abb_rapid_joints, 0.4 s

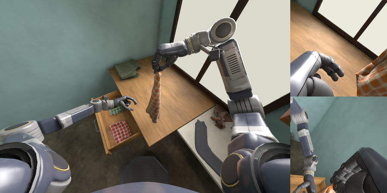R joints 36 75 -46 89 111 -84 -34, 456 -48 1247, 1 42 -91, 3 91 42, 0, tips 12 42 124, 22 49 125, 4 47 125, -13 47 122, -27 49 109. L joints 58 62 -116 73 -14 40 140, 476 82 931, -30 -88 -37, -95 33 0, 40, tips 15 -17 124, 23 -72 125, 6 -72 126, -10 -40 66, -21 -39 60. Torso joints 653. Base. Head 0 52. Camera 109 0 1507, 61 0 -79, 0 -100 0
T_ROB_R: MoveAbsJ [35.9,74.7,-45.5,89.2,110.7,-83.8,-34.5], vmax, fine, tool0;
T_ROB_R: g_MoveTo 0.0;
T_ROB_R: Set_thumb [12.0,42.3,123.5];
T_ROB_R: Set_index [21.6,49.1,125.3];
T_ROB_R: Set_middle [4.1,46.7,125.0];
T_ROB_R: Set_ring [-12.8,47.3,121.8];
T_ROB_R: Set_little [-27.4,49.0,108.7];
T_ROB_L: MoveAbsJ [57.8,61.9,-115.7,73.2,-14.1,40.0,139.9], vmax, fine, tool0;
T_ROB_L: g_MoveTo 40.1;
T_ROB_L: Set_thumb [15.0,-16.9,124.2];
T_ROB_L: Set_index [23.4,-72.2,125.4];
T_ROB_L: Set_middle [6.4,-71.8,125.6];
T_ROB_L: Set_ring [-10.1,-40.2,66.3];
T_ROB_L: Set_little [-21.4,-39.3,59.9];
Set_torso [653.2];
Set_base [0.0,0.0,0.0];
Set_head [0.1,51.9];

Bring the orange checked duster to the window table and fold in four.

T_ROB_R: MoveAbsJ [32.9,75.5,-45.0,85.1,113.6,-87.6,-39.2], vmax, fine, tool0;
T_ROB_R: Set_thumb [19.9,77.6,103.6];
T_ROB_R: Set_index [17.8,27.0,113.9];
T_ROB_R: Set_middle [5.1,36.5,119.0];
T_ROB_R: Set_ring [-12.8,47.2,121.8];
T_ROB_R: Set_little [-27.4,48.9,108.7];
T_ROB_L: MoveAbsJ [54.1,62.4,-114.6,68.7,-13.8,45.7,139.8], vmax, fine, tool0;
T_ROB_L: g_MoveTo 33.9;
T_ROB_L: Set_thumb [15.0,-21.4,124.2];
T_ROB_L: Set_index [23.5,-70.3,125.4];
T_ROB_L: Set_middle [6.4,-70.7,125.6];
T_ROB_L: Set_ring [-10.1,-40.2,66.6];
T_ROB_L: Set_little [-20.7,-39.5,59.4];
Set_base [-0.2,-0.1,0.0];
